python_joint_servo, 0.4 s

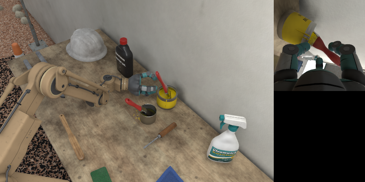R joints 19 64 143 -86 62 90, 656 -423 118, 14 -99 -6, -2 -7 100, 53, tips 0 -37 120, 32 18 119, -32 18 119. Torso joints 145. Camera -186 -485 941, 69 12 -72, 16 -99 0
arm.servo_j([0.337, 1.116, 2.495, -1.498, 1.090, 1.570])
arm.gripper.move(0.053)
arm.move_thumb(0.000, -0.037, 0.120)
arm.move_index(0.032, 0.018, 0.119)
arm.move_middle(-0.032, 0.018, 0.119)
torso.move(0.145)

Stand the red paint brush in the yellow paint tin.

arm.servo_j([0.299, 1.078, 2.508, -1.472, 1.139, 1.553])
arm.move_thumb(0.000, -0.037, 0.119)
arm.move_index(0.032, 0.019, 0.119)
